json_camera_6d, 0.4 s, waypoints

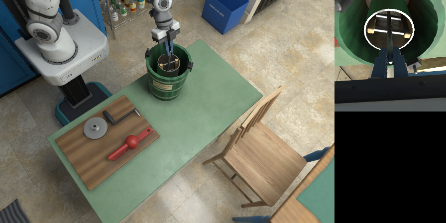R 8 -262 966, 14 63 77, 77 -55 31, 9. Base. Camera 1054, 7 -42 -91
{"arm": {"position": [0.008, -0.262, 0.966], "rotation": [-0.618, -0.550, 0.562, 0.774, -0.551, 0.312], "gripper": 0.009}, "base": [0.000, 0.000, 0.000]}

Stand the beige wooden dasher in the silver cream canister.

{"arm": {"position": [0.006, -0.253, 0.984], "rotation": [-0.618, -0.550, 0.562, 0.774, -0.551, 0.312], "gripper": 0.005}, "base": [0.000, 0.000, 0.000]}
